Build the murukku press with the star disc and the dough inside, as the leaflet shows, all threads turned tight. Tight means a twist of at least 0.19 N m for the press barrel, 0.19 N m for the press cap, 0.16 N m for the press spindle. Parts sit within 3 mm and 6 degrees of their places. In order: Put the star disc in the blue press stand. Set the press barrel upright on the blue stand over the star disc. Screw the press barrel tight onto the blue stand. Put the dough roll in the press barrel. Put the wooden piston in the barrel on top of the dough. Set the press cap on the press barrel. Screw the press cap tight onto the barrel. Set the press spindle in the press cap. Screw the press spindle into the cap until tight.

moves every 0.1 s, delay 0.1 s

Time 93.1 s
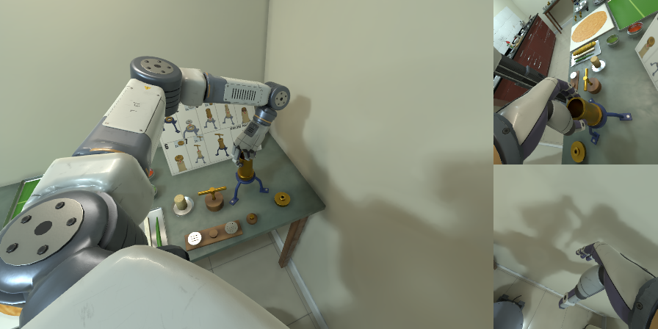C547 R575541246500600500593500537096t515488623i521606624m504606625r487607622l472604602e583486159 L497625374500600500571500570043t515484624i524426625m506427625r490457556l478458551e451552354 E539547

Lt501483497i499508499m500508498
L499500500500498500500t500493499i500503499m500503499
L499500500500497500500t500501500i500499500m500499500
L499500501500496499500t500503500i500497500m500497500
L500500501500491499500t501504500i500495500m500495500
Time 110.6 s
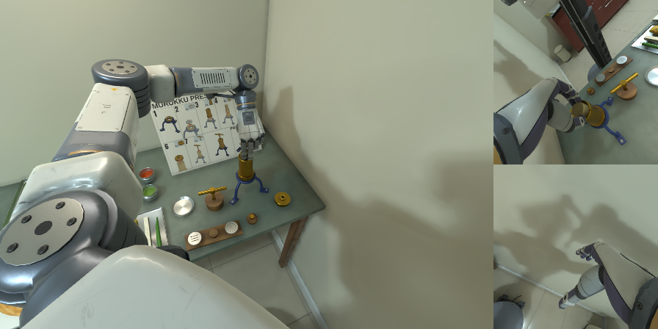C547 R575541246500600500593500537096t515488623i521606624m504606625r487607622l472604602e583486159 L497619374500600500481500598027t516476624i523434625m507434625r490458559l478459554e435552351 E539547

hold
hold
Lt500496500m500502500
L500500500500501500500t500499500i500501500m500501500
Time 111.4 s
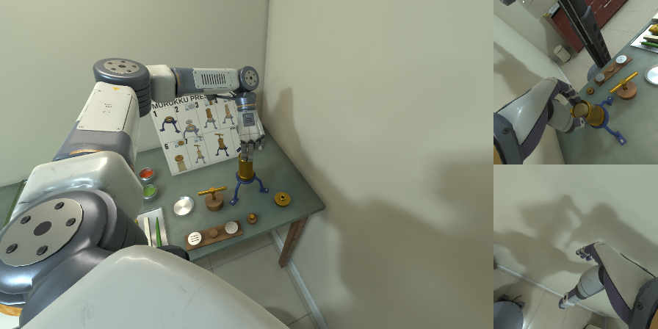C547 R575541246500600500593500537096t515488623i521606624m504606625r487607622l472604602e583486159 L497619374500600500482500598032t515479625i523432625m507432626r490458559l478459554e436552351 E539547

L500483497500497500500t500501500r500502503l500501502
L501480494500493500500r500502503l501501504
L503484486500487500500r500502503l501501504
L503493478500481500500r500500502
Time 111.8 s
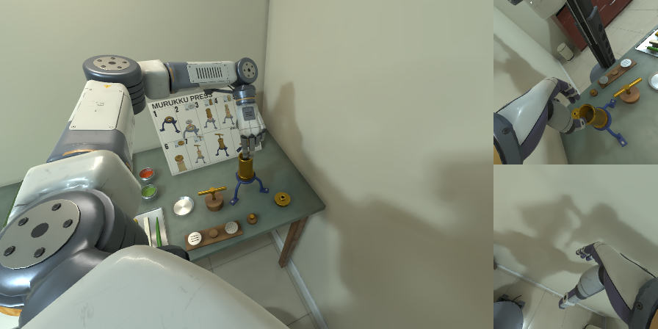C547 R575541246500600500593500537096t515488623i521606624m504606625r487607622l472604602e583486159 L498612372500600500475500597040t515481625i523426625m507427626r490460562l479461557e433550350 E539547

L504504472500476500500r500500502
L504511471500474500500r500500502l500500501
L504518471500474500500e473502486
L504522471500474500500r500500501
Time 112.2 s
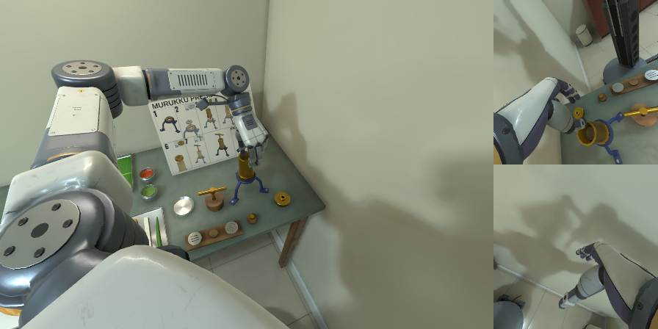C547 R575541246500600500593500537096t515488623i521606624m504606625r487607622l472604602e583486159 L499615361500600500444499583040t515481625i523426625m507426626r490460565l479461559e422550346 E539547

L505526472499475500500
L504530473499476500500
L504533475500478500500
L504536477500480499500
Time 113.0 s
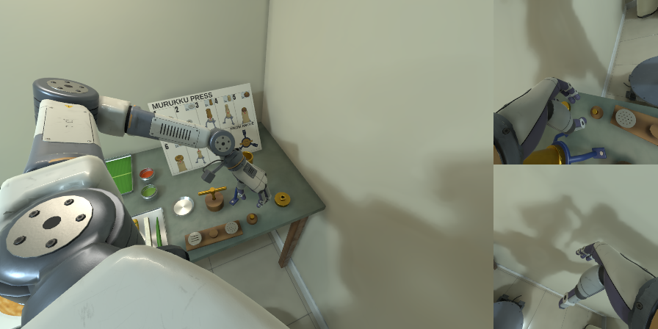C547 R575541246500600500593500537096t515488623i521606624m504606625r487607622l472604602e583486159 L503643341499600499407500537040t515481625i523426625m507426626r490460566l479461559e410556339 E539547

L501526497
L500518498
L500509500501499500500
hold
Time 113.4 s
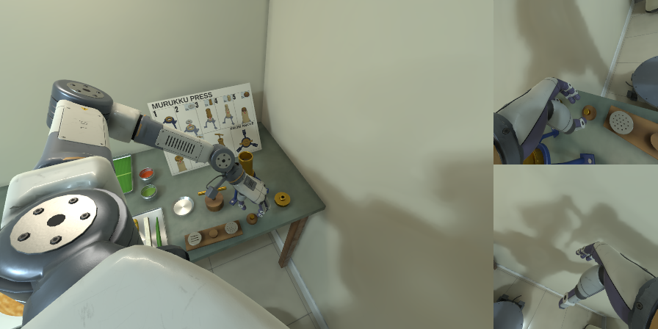C547 R575541246500600500593500537096t515488623i521606624m504606625r487607622l472604602e583486159 L503653340499600499406500533040t515481625i523426625m507426626r490460566l479461559e414559341 E539547

hold
hold
hold
L500502500t500497500i500501500m500502500
L500505500500501499500t500493499i500503500m500504499r500499498l500500498
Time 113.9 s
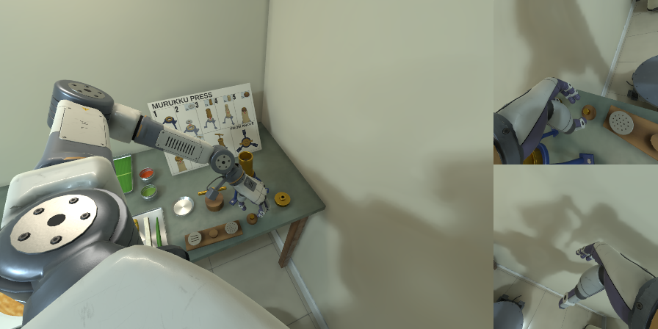C547 R575541246500600500593500537096t515488623i521606624m504606625r487607622l472604602e583486159 L503653340499600500405499532039t515481625i523426625m507427626r490460566l479461559e414559342 E539547

L500511500t500498500i500501500m500502500r500500501l501500500
L500515500t500495499i500503499m500503499r500500499l500500499
L500518500t500499500i500501500m500501500r500500501l500500501
L500517500t500496499i500503499m500502499r500499499l500500499
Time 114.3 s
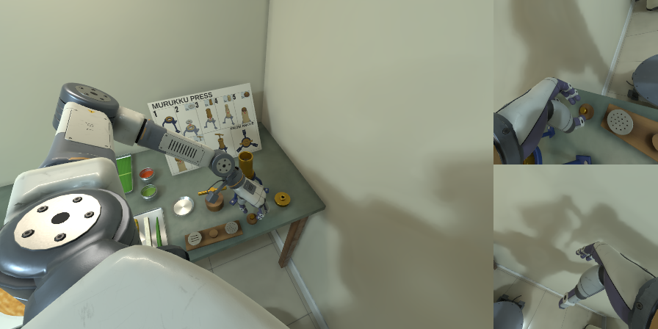C547 R575541246500600500593500537096t515488623i521606624m504606625r487607622l472604602e583486159 L503658340500600500406500533031t515475624i523429625m507430625r490460565l479461559e416561342 E539547

L500513500t499500500i501500500m499500500r500500501l500500501
L500508500t500496500i500501500m500502500r500500499l500500499
Lt500501501i500499501m500500501r500500501l500500501
L500501500t500497500i500502500m500502500r499500499l500500499
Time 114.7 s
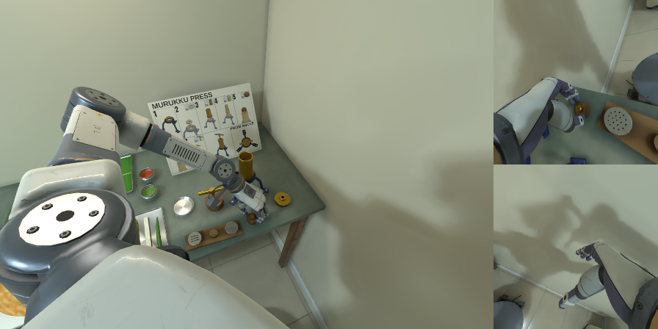C547 R575541246500600500593500537096t515488623i521606624m504606625r487607622l472604602e583486159 L503663340500600500406500533027t515472624i523430625m506432625r491460565l479461559e418563343 E539547

Lt500503500i500501500m500499500r499500501l500500501
Lt500503500r500500501
hold
Lt500496500i500504500m500504500
Lt500496500
Lt500496500i500504500m500505500
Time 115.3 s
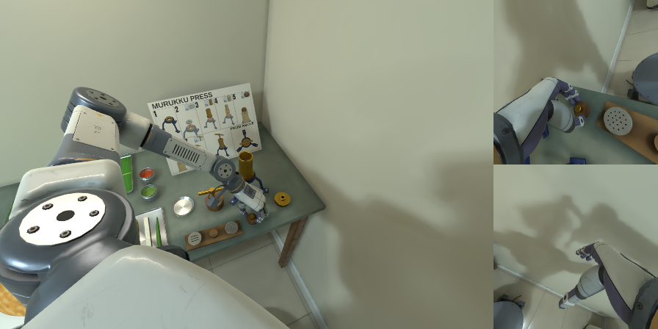C547 R575541246500600500593500537096t515488623i521606624m504606625r487607622l472604602e583486159 L503663340500600500406500533028t515474624i523432625m506432625r490460566l478461560e418563343 E539547

Lt500496500i500504500m500505500
Li500504500m500505500
Lt500497500i500504500m500505500
Lt500497500i500504500m500505500
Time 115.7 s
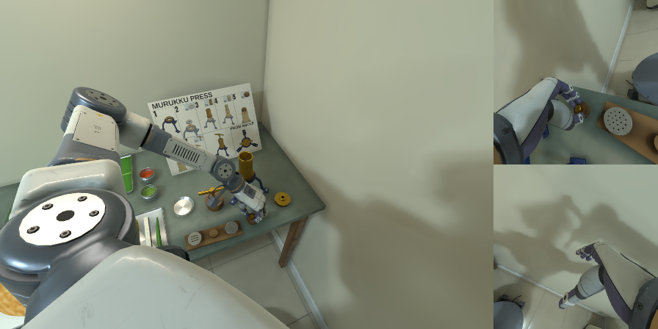C547 R575541246500600500593500537096t515488623i521606624m504606625r487607622l472604602e583486159 L503663340500600500406500533016t515469624i523437625m506439625r490460566l478461560e418563343 E539547

Lt500496500i500504500m500505500
Lt500501500i500505500m500501500
Li500505500m500499500
Lt500495499i500501500m500503499
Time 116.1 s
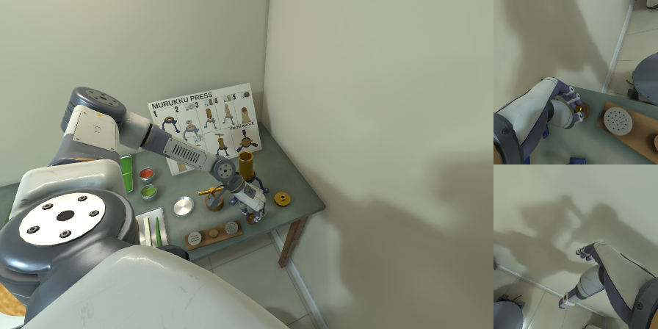C547 R575541246500600500593500537096t515488623i521606624m504606625r487607622l472604602e583486159 L503663340500600500406500533011t515468625i524442626m506442626r490460566l478461560e418563343 E539547

Lt501489497i499501499m500505498r500500497l501500498
L500498500t500492498i500499499m500503499
L500493500i499502499m500503499r500500497l501500497
L500484501t500493498m499504498r500500497e495489499
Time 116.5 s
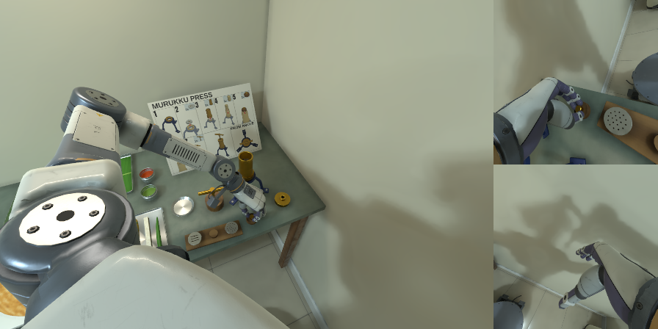C547 R575541246500600500593500537096t515488623i521606624m504606625r487607622l472604602e583486159 L503662340500600500406500533009t516466624i524442626m507443626r490460564l479461558e418563343 E539547

L500474501i499504499m499505498r500500497l500500498
L500464502r500500497l500500498
L499455503r500500497l500499498
L499450506l501499498
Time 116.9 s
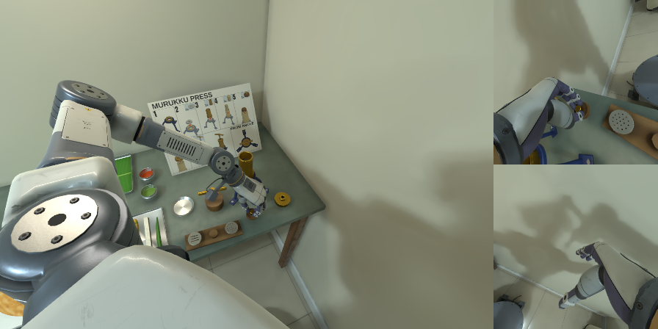C547 R575541246500600500593500537096t515488623i521606624m504606625r487607622l472604602e583486159 L503653340500600500406500533009t516466624i523442625m506443625r490460560l479461555e414559342 E539547

L498449509t500492498r500499498l500499498
L498450513500500500500t500491498m500505498l500499498
L497450518t500490497i499504498r499499498
L497453524t500489497i499505498m500506497r499499499l500499499
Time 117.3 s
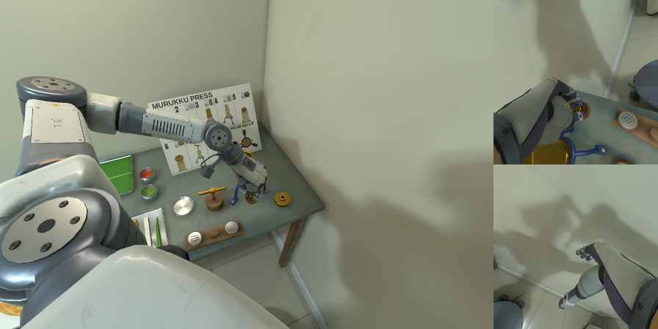C547 R575541246500600500593500537096t515488623i521606624m504606625r487607622l472604602e583486159 L502632344501600500406500533009t516466624i523442625m506443626r491459558l479459552e406554337 E539547

L495458530l500499499
L494467537r500498499
Re500500499 L493476544e508492506
L494488544
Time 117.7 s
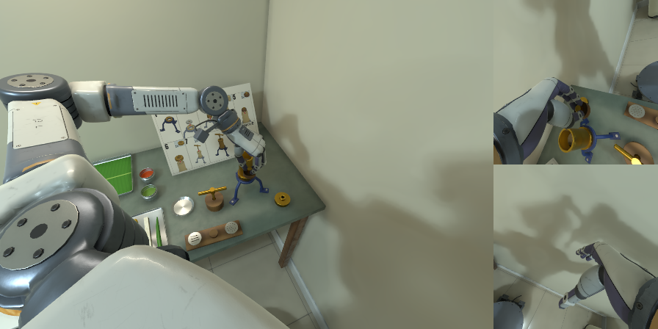C547 R575541246500600500593500537096t515488623i521606624m504606625r487607622l472604602e583486159 L500614356501600500406500533008t515466624i523442625m506443625r490458556l478458551e405551335 E539547

L494498540t500493498i500503499m500504498
L495506530
L497508518
L498507508
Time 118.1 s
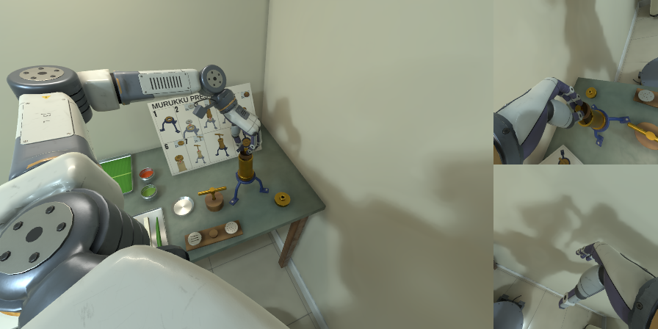C547 R575541246500600500593500537096t515488623i521606624m504606625r487607622l472604602e583486158 L498612372501600500406501533008t515466624i524442625m506443625r490457556l478458551e409550339 E539547

L500503503
hold
hold
hold
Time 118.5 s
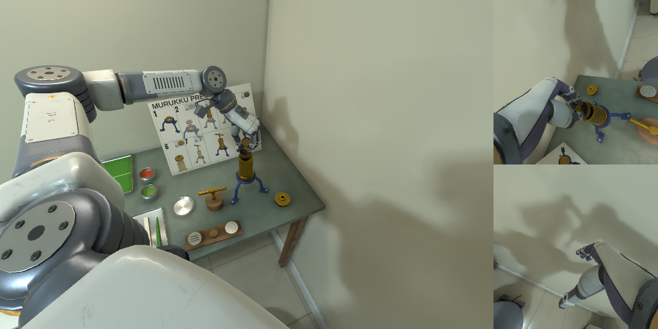C547 R575541246500600500593500537096t515488623i521606624m504606625r487607622l472604602e583486159 L497614374500600500406500533008t515466624i524442625m506443625r490457556l478458551e410550340 E539547

L499500500500500499500
L499501499500500497500
L499501499500500496500
L499502499500499497500
L499502500500499498500
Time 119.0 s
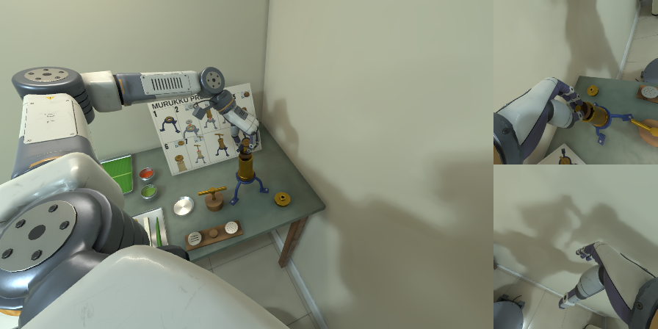C547 R575541246500600500593500537096t515488623i521606624m504606625r487607622l472604602e583486159 L497614374504600500406503533008t515466624i524442625m506443625r490457556l478458551e409551339 E539547

L500503500
L500505500
L500507500
L500508500
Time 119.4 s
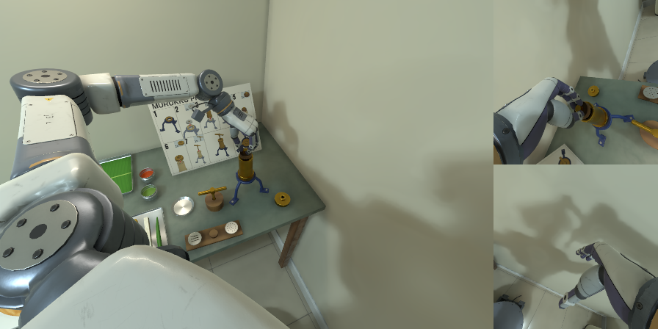C547 R575541246500600500593500537096t515488623i521606624m504606625r487607622l472604602e583486159 L497615374505600500405505532008t515466624i524442625m506443625r490457556l478458551e409551338 E539547

L500508500
L500508500
L500508500
L500506500
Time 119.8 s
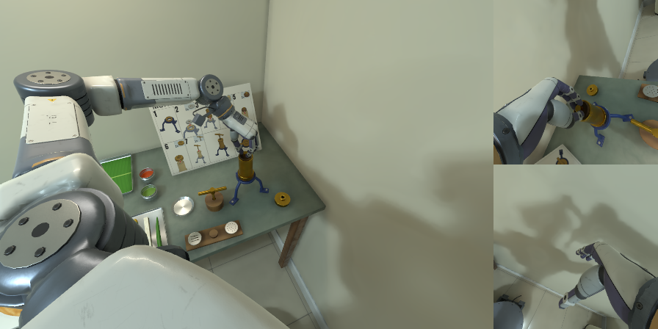C547 R575541246500600500593500537096t515488623i521606624m504606625r487607622l472604602e583486159 L497619374505600500405505532008t515466624i524442625m506443625r490457556l478458551e409552339 E539547

L500504500
L500502500
hold
hold
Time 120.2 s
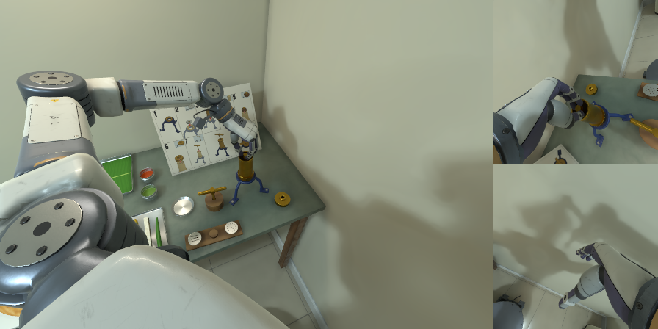C547 R575541246500600500593500537096t515488623i521606624m504606625r487607622l472604602e583486159 L497621374505600500405505532008t515466624i524442625m506443625r490457556l478458551e409552339 E539547

L500500500500501500500t500495498i499502499m500504498
Lt500498500i500501500m500501500
L500499500500501500500t500501500i500499500m500499500
Lt500503500i500497500m500497500
L500495500t500505500i500495500m500495500
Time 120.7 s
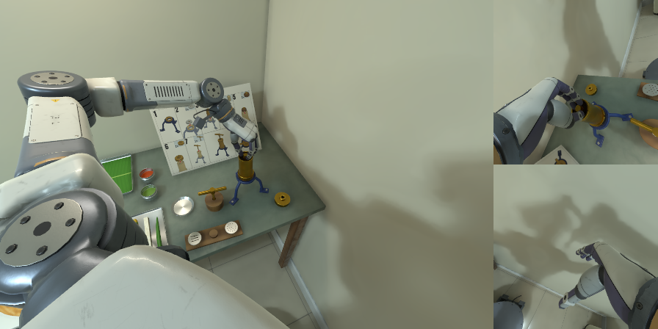C547 R575541246500600500593500537096t515488623i521606624m504606625r487607622l472604602e583486159 L497620374505600500406505533010t516466624i524441625m506442626r490457556l478458551e410552339 E539547

L500490500500499500500t500518500i501484500m500483499r500502503l501502502
L502484499500497500500t500528500i500476501m500475500r500503504l500501503
L506481497500495500500t500524500i500476500m500477500r500500505l501502506
L514485494500490501500t500513500m500485500r500501503l500501504
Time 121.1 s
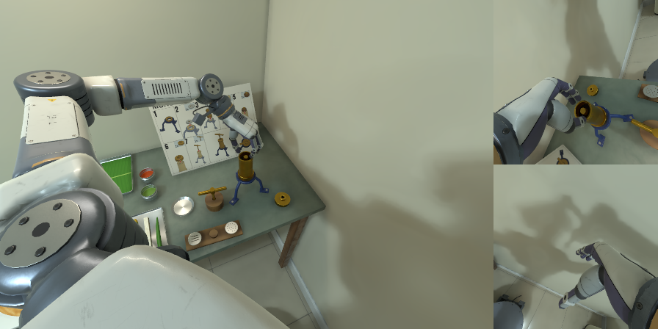C547 R575541246500600500593500537096t515488623i521606624m504606625r487607622l472604602e583486159 L497617374505600500405505532044t515484625i525425626m506425625r490459559l478459553e409552338 E539547

L523493491500485501500r500500502l500500503
L529504489500481501500r500500502l500500502e508494504
L532512488500478502500r500500502
L532519487500478502500r500500502
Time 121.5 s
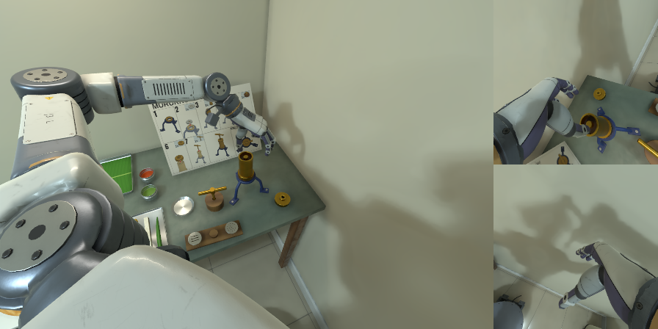C547 R575541246500600500593500537096t515488623i521606624m504606625r487607622l472604602e583486159 L506614371504600501401504513072t515497625i524410625m506410625r490459562l478460558e410550339 E539547

L532524487499478501500r500500502l500500501
L529528488499480500500r500500502
L528531488499481500500
L526534489499482500500
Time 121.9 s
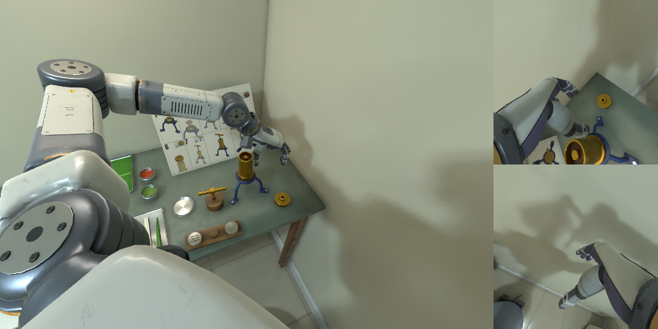C547 R575541246500600500593500537096t515488623i521606624m504606625r487607622l472604602e583486159 L518623366501600501402501482072t515497625i524410625m506410625r490459565l478460559e418549344 E539547

L524537491500483500500
L521541492500485501500e531520511
L517542494500487500500
L512540496500491500500
